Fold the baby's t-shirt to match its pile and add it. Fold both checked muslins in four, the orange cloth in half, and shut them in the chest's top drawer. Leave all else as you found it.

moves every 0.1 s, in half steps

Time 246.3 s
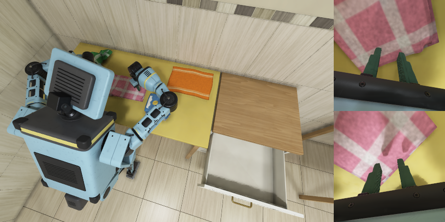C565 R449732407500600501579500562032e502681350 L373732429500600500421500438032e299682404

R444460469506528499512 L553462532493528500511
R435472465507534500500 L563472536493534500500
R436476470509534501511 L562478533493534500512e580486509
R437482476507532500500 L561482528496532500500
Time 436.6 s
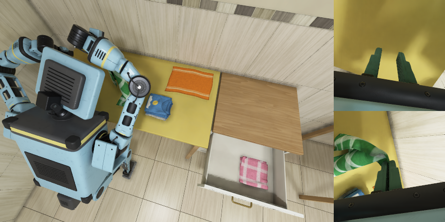C565 R417646418513576563524435573002e469641349 L345689424507597523473524407030e270657390

R463522509497498505500
R465530510494498506500
R470540509493498507500
R478544507493498507500
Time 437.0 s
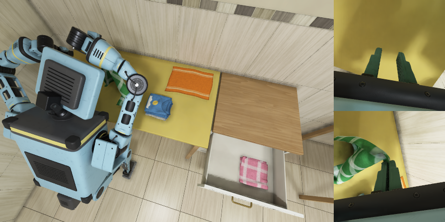C565 R409653420508580560525440576002e465643353 L345689424507597523473524407030e270657390

R494542506494498506500
R509540504493498503500
R523540505494500501500
R532538506494500501500
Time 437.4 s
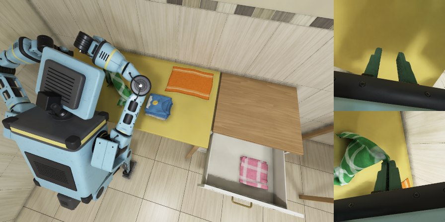C565 R412662421506582556526444579002e468648355 L345689424507597523473524407030e270657390

R536538507494500501500
R537536505494500501500
R537534505493500503500
R534532506493500503500
